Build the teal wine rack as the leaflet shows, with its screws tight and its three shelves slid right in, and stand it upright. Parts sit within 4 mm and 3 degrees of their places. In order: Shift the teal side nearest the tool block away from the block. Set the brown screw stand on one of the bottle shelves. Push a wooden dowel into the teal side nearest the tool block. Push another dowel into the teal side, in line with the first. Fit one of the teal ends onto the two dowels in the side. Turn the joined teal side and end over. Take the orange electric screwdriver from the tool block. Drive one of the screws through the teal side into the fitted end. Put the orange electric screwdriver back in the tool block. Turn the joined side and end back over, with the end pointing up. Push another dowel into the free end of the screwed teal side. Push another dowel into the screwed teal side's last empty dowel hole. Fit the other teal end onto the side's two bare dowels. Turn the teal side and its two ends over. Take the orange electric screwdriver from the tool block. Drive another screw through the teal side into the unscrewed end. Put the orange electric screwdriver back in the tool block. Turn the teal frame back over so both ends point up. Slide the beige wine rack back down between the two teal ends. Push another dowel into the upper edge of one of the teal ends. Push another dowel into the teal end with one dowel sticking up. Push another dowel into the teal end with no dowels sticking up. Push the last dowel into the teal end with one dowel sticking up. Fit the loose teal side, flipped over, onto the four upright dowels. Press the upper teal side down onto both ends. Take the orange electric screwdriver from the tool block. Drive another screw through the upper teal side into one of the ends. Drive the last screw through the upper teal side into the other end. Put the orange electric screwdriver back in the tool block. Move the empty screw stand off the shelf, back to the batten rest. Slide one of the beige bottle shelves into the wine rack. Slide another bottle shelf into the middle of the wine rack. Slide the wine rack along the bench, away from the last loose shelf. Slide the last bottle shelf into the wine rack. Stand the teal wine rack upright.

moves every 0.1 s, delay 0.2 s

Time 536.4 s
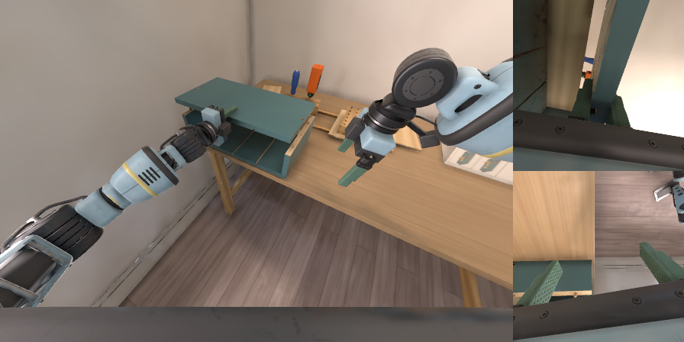C550 R556581320483598505471500404109e625544270 L484581382550504586502400504018e405585276 E500550

L504505497506500497500
L504505497506501496500
L504504496
L503503496506500496500
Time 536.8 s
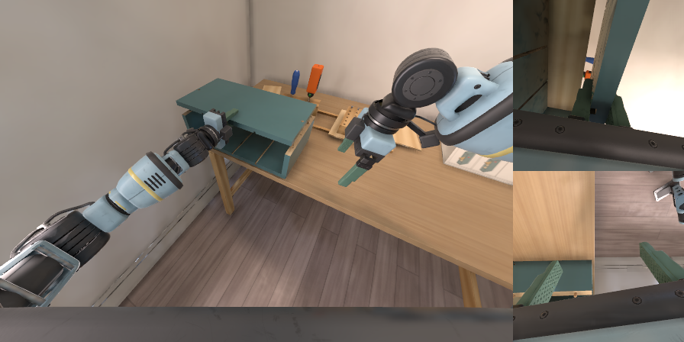C550 R556581320483598505471500404109e624544270 L485584381550501587501400501018e409591274 E500550

L501499498
L501496499506500497500
L501494499505501497500
hold
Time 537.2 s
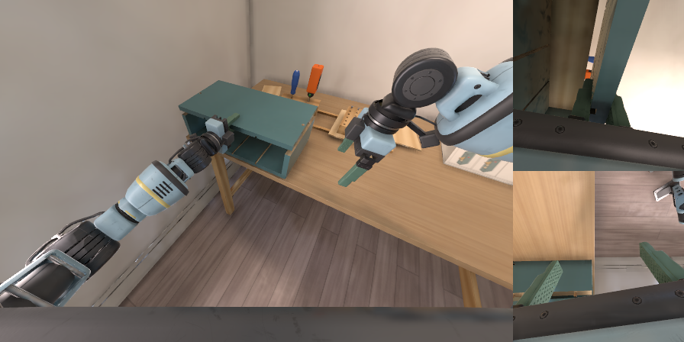C550 R556581320483598505471500404109e624544270 L486587380550498587499400499018e411595271 E500550

hold
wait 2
L501493498
L502491498
L502490498
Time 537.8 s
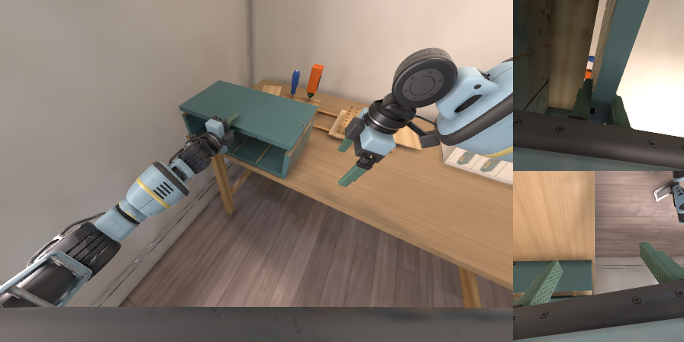C550 R556581320483598505471500404109e624544270 L486587380550497586498400498018e411595271 E500550

hold
hold
hold
L499497499503501499500
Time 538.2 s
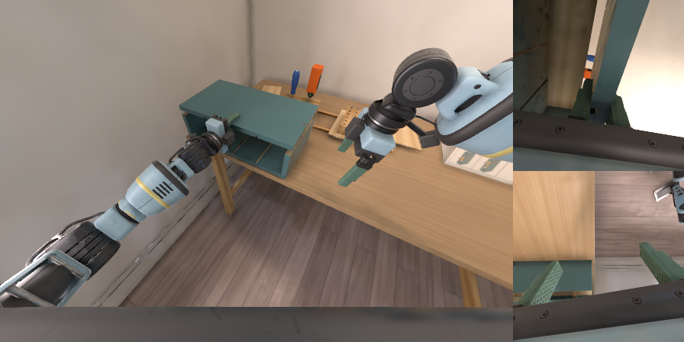C550 R556581320483598505471500404109e624544270 L486586380550497586498400498018e411595272 E500550

L499499499502501499500
L499497500
hold
hold
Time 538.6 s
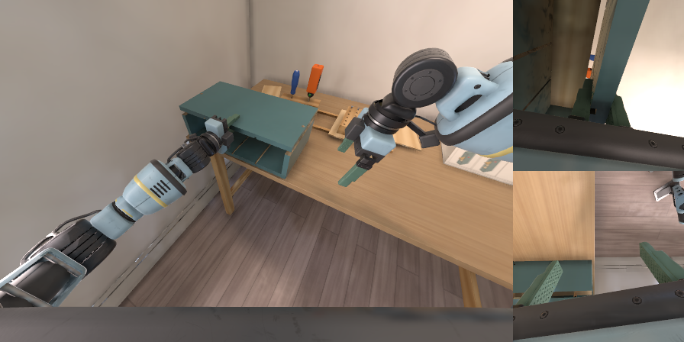C550 R556581320483598505471500404109e625544270 L485587380551500586499400501018e410593272 E500550

hold
L500494499
hold
L500494499
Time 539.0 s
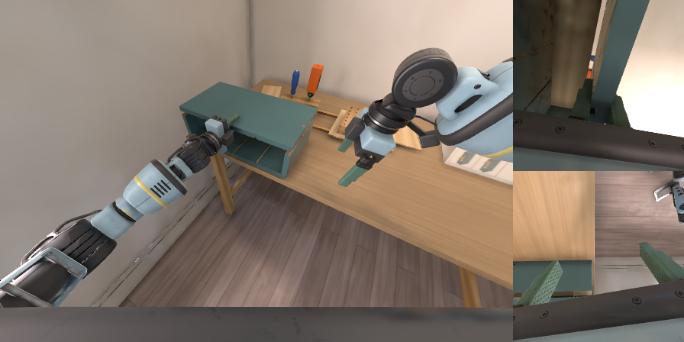C550 R556581320483598505471500404109e624544270 L485587380551500586499400500018e410593272 E500550

L500494499
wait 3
L501495499
L502497498504500499500
L502499498
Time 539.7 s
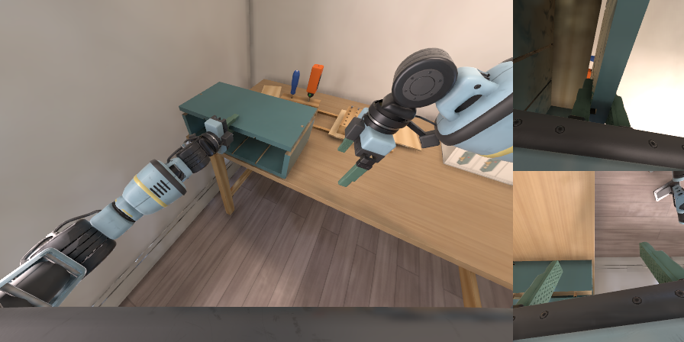C550 R556581320483598505471500404109e624544270 L485587380551500586499400500018e410593272 E500550

L501498499503501498500
L500498499
L500497499503500499500
L500497499504500499500
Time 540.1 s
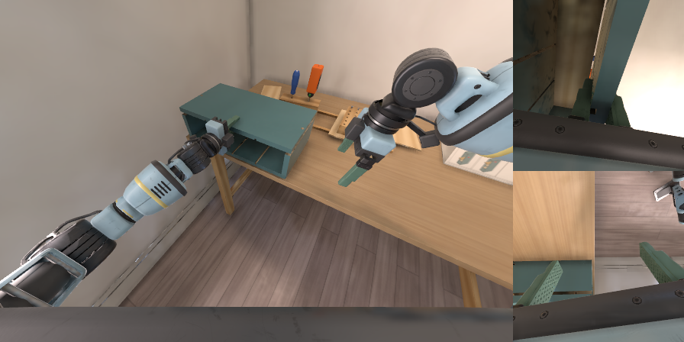C550 R556581320483598505471500404109e624544270 L485589380551501586500400501018e409593272 E500550

hold
hold
hold
hold
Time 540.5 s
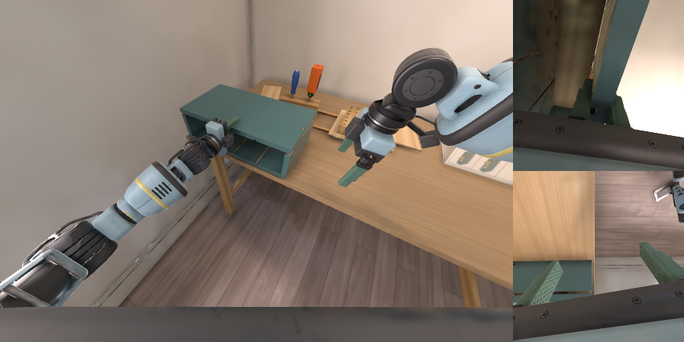C550 R556581320483598505471500404109e624544270 L485589380551500586499400501018e410594272 E500550

hold
L500497500
hold
L500497500
